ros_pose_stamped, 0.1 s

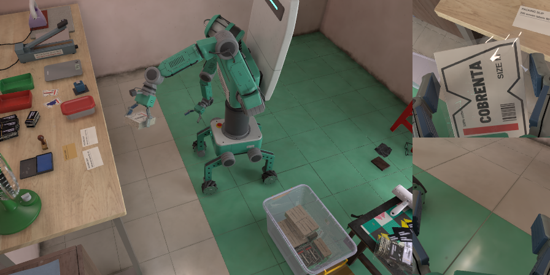R 249 -397 167, 76 59 -27, 62 -79 -1, 116. L 595 372 946, 50 53 -69, 73 -68 0, 100. Base. Camera 490 1444 1960, -13 -66 -74, -98 20 0
right_pose: {position: {x: 0.2493, y: -0.3974, z: 0.1667}, orientation: {x: -0.756, y: -0.257, z: -0.569, w: 0.200}}
right_gripper: {position: 0.1160}
left_pose: {position: {x: 0.5952, y: 0.3723, z: 0.9458}, orientation: {x: -0.843, y: -0.365, z: -0.362, w: 0.158}}
left_gripper: {position: 0.1002}
base: {forward: 0.0000, left: 0.0000, turn_left: 0.000}

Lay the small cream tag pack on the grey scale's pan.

right_pose: {position: {x: 0.2494, y: -0.3973, z: 0.1668}, orientation: {x: -0.755, y: -0.256, z: -0.570, w: 0.200}}
left_pose: {position: {x: 0.5946, y: 0.3719, z: 0.9468}, orientation: {x: -0.843, y: -0.364, z: -0.363, w: 0.157}}
left_gripper: {position: 0.0969}
base: {forward: 0.0565, left: -0.0295, turn_left: -0.112}
